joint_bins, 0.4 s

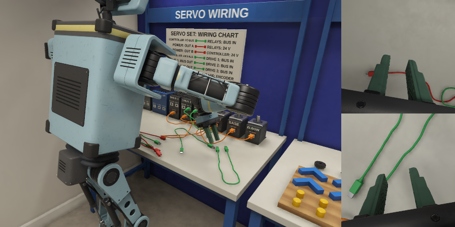R joints 75 56 -89 121 58 -108 165, 334 -352 93, -8 -49 -87, -99 15 1, 34. L joints 107 86 -99 126 78 -71 34, 391 400 219, 30 -4 -95, -14 -99 0, 25. Torso joints 498. Base. Camera -540 -809 566, 72 60 -34, 64 -77 2

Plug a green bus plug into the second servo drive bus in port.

138 71 133 63 143 121 139 78 129 128 129 129 128 127 128 57 127 128 128 128
